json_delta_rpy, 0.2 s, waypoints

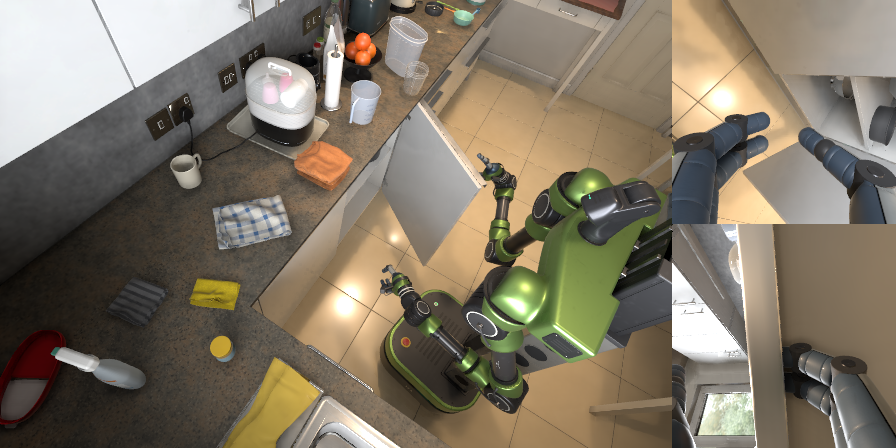R 415 -400 866, 68 73 6, 4 4 -100, 68, tips 0 -93 135, 12 -8 133, -12 -8 132. L 389 130 651, 62 -25 -74, 61 -44 66, 25, tips 0 22 146, 12 -21 147, -12 -21 146. Base. Camera 234 749 1903, 31 -44 -84, -73 -68 9

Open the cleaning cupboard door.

{"right": {"position": {"x": -10.1, "y": -24.5, "z": 0.3}, "rotation": {"roll": -0.3, "pitch": 0.4, "yaw": 2.0}, "thumb": {"thumb_x": 0.0, "thumb_y": -0.1, "thumb_z": 0.0}, "index": {"index_x": 0.0, "index_y": -0.4, "index_z": 0.7}, "middle": {"middle_x": 0.0, "middle_y": 0.4, "middle_z": -0.6}}, "left": {"thumb": {"thumb_x": 0.0, "thumb_y": -0.6, "thumb_z": -0.2}, "index": {"index_x": 0.0, "index_y": -0.7, "index_z": 0.0}, "middle": {"middle_x": 0.0, "middle_y": -0.5, "middle_z": 0.1}}, "base": {"forward": 0.1, "left": 0.0, "turn_left": 0.0}}
